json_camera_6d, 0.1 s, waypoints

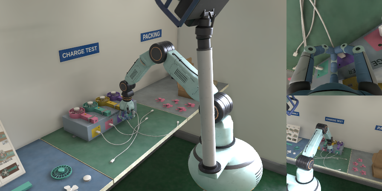R -112 155 1599, -7 87 49, -94 -22 26, 0, tips 0 -6 132, 7 3 133, -5 2 133. Base. Camera 796, -1 -92 -38
{"arm": {"position": [-0.112, 0.155, 1.599], "rotation": [-0.337, 0.440, -0.832, -0.939, -0.222, 0.263], "gripper": 0.000, "thumb": [0.000, -0.006, 0.132], "index": [0.007, 0.003, 0.133], "middle": [-0.005, 0.002, 0.133]}, "base": [0.000, 0.000, 0.000]}

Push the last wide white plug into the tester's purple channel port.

{"arm": {"position": [-0.120, 0.152, 1.605], "rotation": [-0.343, 0.436, -0.832, -0.936, -0.231, 0.264], "gripper": 0.024, "thumb": [0.000, 0.015, 0.114], "index": [-0.020, -0.011, 0.103], "middle": [0.021, -0.011, 0.103]}, "base": [-0.001, 0.000, 0.000]}
